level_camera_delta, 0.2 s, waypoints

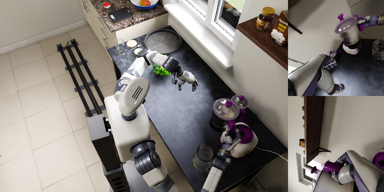R 416 1181 657, -15 -46 87, 99 -1 17, 0, tips 15 38 122, 21 53 125, 5 45 120, -11 46 117, -28 47 108. L 200 1160 902, 0 100 0, -100 0 5, 62, tips 15 -8 124, 21 -85 125, 4 -86 125, -12 -86 121, -28 -88 110. Base. Camera 2359, -4 80 59, 100 5 0

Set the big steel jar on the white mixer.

R503496499503500501500t504533485i497471484m499499500r498514508l500499500 L499499499500500500501t500501500i500500500m499500500r500500500l500500500 B500500500
